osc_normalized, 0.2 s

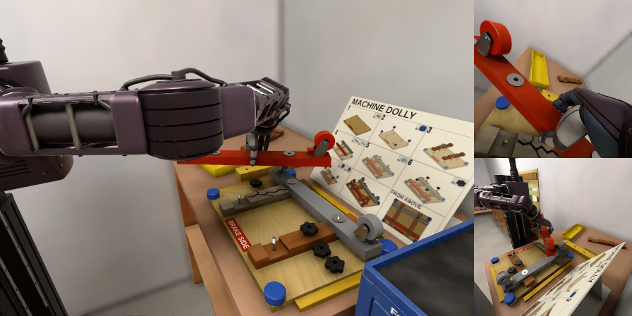R 533 -55 149, -11 6 -99, 32 95 2, 36, tips 13 16 104, 18 66 105, 4 64 105, -10 62 102, -23 60 92. Base. Camera 286 -645 435, 30 86 -41, 93 -36 -7

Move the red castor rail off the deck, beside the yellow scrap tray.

[0.034, 0.083, 0.001, -0.005, -0.003, 0.214, 0.47, 0.000, 0.000, 0.000, 0.000, 0.000, 0.000, 0.000, 0.000, 0.000, 0.000, 0.000, 0.000, 0.000, 0.000, 0.000, 0.000, 0.000, 0.000]
